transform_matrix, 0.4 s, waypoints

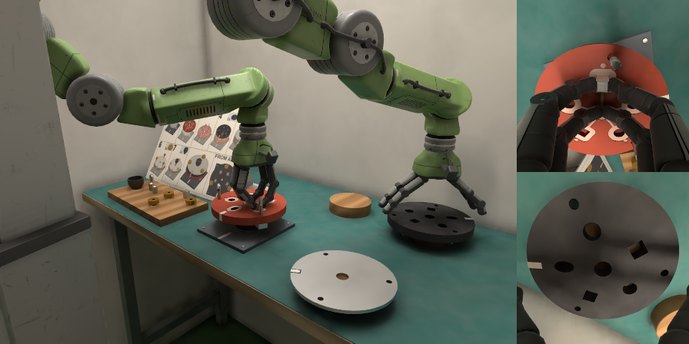R 552 -453 57, 0 0 -100, -46 89 0, 126, tips 19 -101 127, 18 102 129, -18 102 129, -18 -101 130. L 369 -99 82, 0 0 -100, -87 49 0, 9, tips 18 11 146, 18 -13 146, -18 -6 143, -18 6 143. Base. Camera -304 -528 406, 81 50 -30, 52 -85 -2
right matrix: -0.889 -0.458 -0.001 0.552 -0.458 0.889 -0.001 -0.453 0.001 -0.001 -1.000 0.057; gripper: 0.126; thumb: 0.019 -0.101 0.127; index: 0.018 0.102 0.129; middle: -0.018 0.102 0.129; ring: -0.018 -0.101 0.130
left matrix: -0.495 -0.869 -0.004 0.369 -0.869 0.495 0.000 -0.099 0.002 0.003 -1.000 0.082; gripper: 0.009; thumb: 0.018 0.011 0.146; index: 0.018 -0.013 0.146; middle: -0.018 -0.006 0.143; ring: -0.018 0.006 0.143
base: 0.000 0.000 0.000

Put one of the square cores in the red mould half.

right matrix: -0.889 -0.458 -0.001 0.552 -0.458 0.889 -0.001 -0.453 0.002 -0.001 -1.000 0.057; thumb: 0.019 -0.100 0.127; ring: -0.018 -0.102 0.129
left matrix: -0.494 -0.869 -0.003 0.369 -0.869 0.494 0.001 -0.099 0.001 0.003 -1.000 0.082; gripper: 0.014; thumb: 0.018 0.015 0.147; index: 0.018 -0.016 0.147; middle: -0.018 -0.009 0.144; ring: -0.018 0.009 0.144
